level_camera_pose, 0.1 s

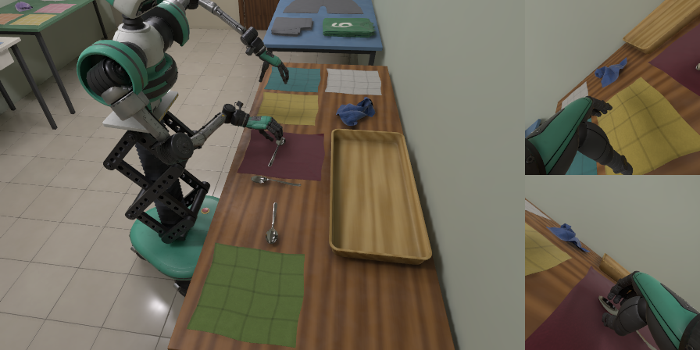R 24 868 1230, 53 85 -8, 84 -53 -12, 25, tips 15 27 124, 21 67 125, 4 68 125, -13 68 122, -28 70 109. L 24 757 1523, 0 100 0, -99 0 16, 96, tips 15 12 123, 21 -106 124, 4 -106 125, -13 -107 122, -28 -104 102. Base. Camera 1680, -2 66 75, 100 3 0
R506717558553585492584447488025t500500500i500500500m500500500r500500500l500500500 L506689631500600500401500516096t500500500i500500500m500500500r500500500l500500500 B500500500

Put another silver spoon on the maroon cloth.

R506716557552585492584447487033t500494500i500506500m500505500r500505500l500506500
